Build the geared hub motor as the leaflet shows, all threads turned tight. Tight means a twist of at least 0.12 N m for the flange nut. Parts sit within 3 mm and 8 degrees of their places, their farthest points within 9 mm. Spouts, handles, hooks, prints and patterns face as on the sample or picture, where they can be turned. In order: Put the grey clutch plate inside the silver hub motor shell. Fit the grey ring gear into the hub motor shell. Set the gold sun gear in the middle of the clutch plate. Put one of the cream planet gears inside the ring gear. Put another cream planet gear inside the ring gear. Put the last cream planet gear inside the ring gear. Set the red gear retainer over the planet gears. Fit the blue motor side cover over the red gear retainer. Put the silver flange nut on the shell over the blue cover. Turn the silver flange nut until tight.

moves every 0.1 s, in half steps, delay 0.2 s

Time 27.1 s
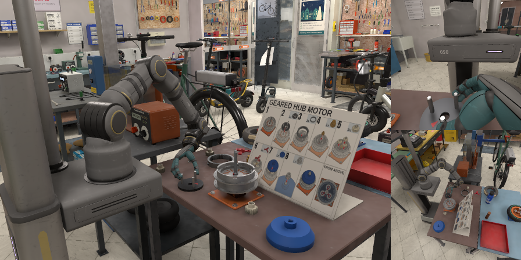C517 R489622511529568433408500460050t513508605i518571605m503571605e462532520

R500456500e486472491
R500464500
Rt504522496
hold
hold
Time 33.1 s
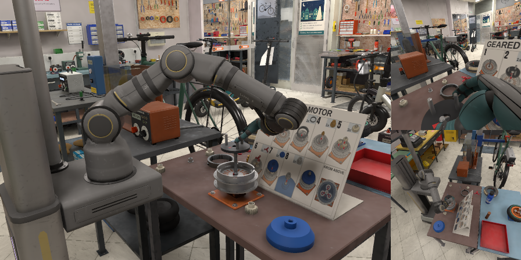C517 R532582483428562530538500592051t514508605i517571605m503571605e489524468

R500544500
R500558500
R500568500
R500570500
R500556500
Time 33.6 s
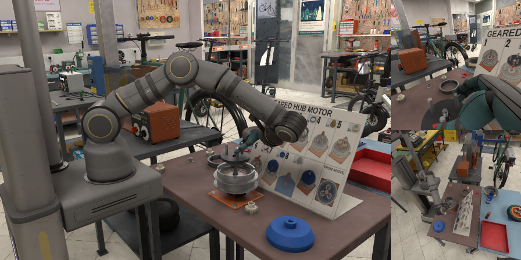C517 R532592483428562530538500592051t513508605i517571605m503571605e492529467

R500542500
R500530500
R500524500
R500514500
hold
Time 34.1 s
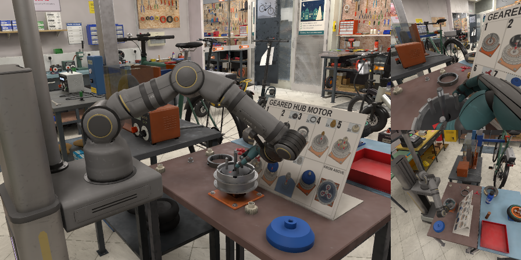C517 R532602483428562530538500592051t513508605i517571605m503571605e495534466

hold
Rt501517498i500489499m501495500
R500498500t500506500i500496500m500498500
R500486500t500499500i500501500m500501500
R500470500t500499500i499501500
R499444501t500499500i499502500m500502500
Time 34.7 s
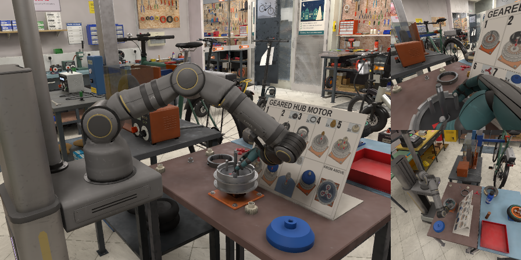C517 R532603483428563530538500592053t513506605i518572605m503571605e495534466

R500428500t501498500i500502500m500503500
R500430500t500495500i500505500m500506500
R500444500t500494500i500506500m501506500
R500466500i500504500
hold
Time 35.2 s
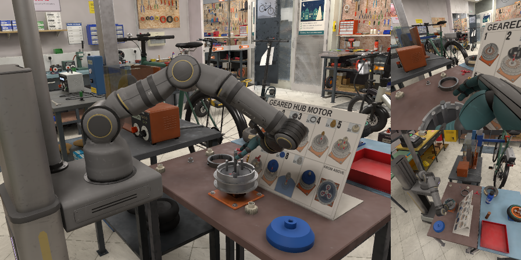C517 R532591483428563530538500592061t513503605i517576605m503576605e491527466

Rm500501500
hold
hold
R489490508497504497500t500505500i501495500m500494500e487478516
R476476518494510494500t500511500i501489500m500488500
R455456534490518490500t500511500i500489500m500488500
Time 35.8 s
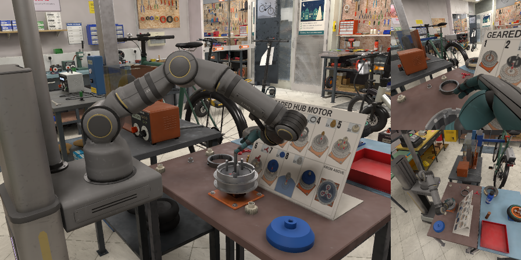C517 R531588484429563530539500592062t513501605i518576605m503576605e491526467

R441442545487526487500t500511500i500489500m500488500
R429434551484528487500t500510500i500488500m500488500
R426432554483530489500t500510500i500489500m500489500
R431438555482530490500t500510500i500494500m500495500
R439446555480532489500t500501500m500499500
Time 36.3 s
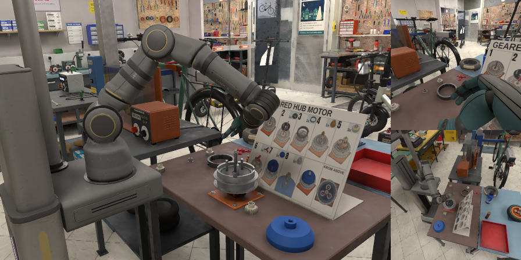C517 R520577492439571535554504584031t513516605i518560606m503559605e471505472

R450460555479532490500t500507498i500493498m500496499
R463474554477532491500t500503500i500498500m500498500
R476490555479530493500t500508498i500495499m500498499
R490502555477530494500t500499501i500502501m500501501
R500516557477532494500t500499500
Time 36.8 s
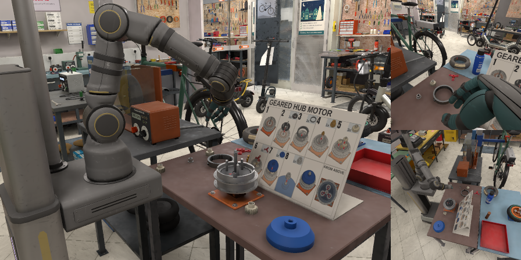C517 R510570504453581536572512568018t513524604i518554605m504555605e445495468

R510528555476532496500
R520540557477532497500t500499500
R527548555477532497500
R531554557477534500500
R534556557477534500500
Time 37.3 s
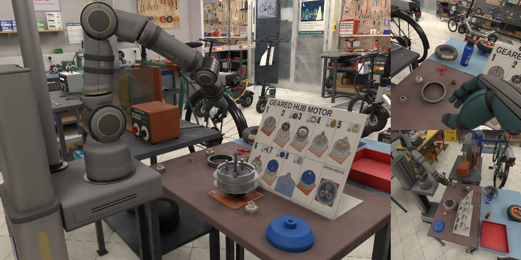C517 R513577516464588531587520545020t513523604i518555606m503556606e441494468

R535558558476534501500
R538558558477532503500
R538558558476534504500
R537560557477534506500
R537560557477534506500
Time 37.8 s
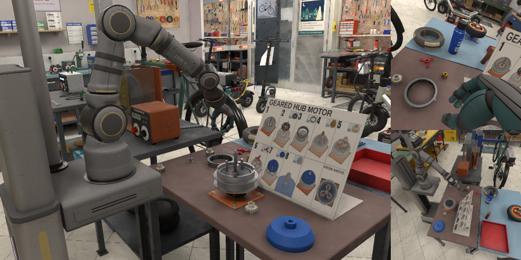C517 R519588527468592524594527521020t513523604i518555606m503556606e450497479

R537560557479534507500
R538560555479536510500
R538560555480536511500
R538560555479536513500
R538560555482534513500
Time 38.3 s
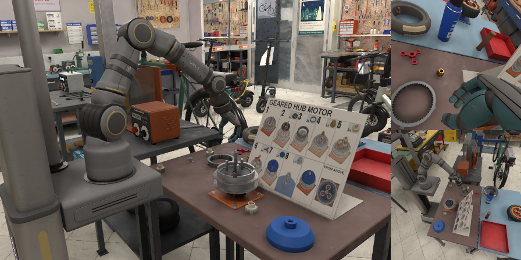C517 R527601539467593517593535493020t513523604i518555606m503556606e459507498

R532552550483528511500
R527542538487522510500
R516526524493514507500
hold
hold
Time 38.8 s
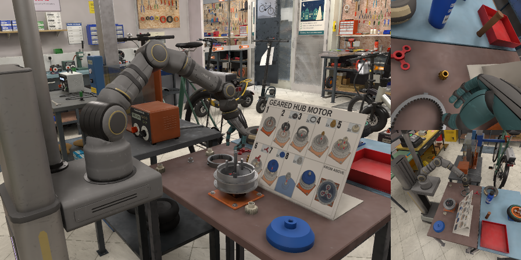C517 R533612549462592513587540471020t513523604i518555606m503556606e466523511

hold
hold
hold
R501498499
R503498497
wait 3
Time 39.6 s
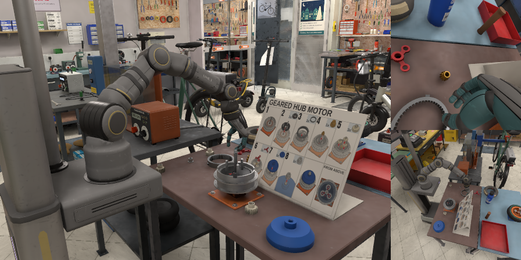C517 R533612549462591513586541470020t513523604i518555606m503556606e467524512

R500516497
R501536496
R503562494501500499500
R504578496
R503572497
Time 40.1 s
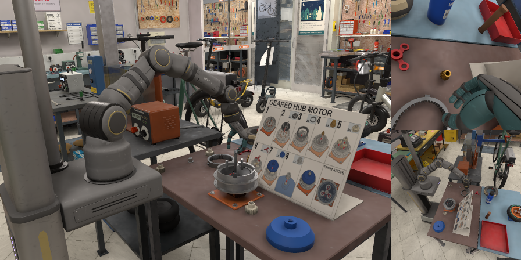C517 R533617549462591513586541470020t513523604i518555606m503556606e468526512

R501556499
R501532499
hold
hold
Ri500502500m500501500
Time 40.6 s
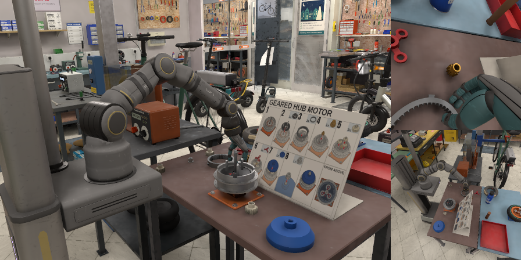C517 R534627548463592514587540470019t513523604i518554605m504555605e470531514

Ri500503500
Rt500505500i500500501m500501500
Rt503521496i500500501
Ri499485496m500486496
Rt504527491i499480491m500483493
Rt504528488
Rt504532485i500484492m501489495
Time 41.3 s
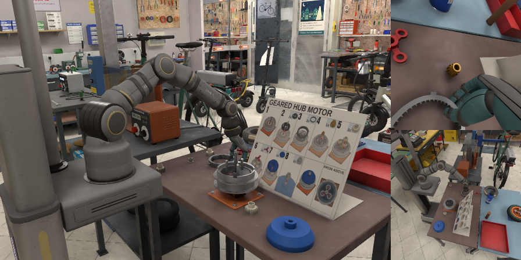C517 R534628548463592514587540470006t514531604i517549605m503549604e470531514

Rt504532484i501486493m502491496
hold
hold
Rt502530485
hold
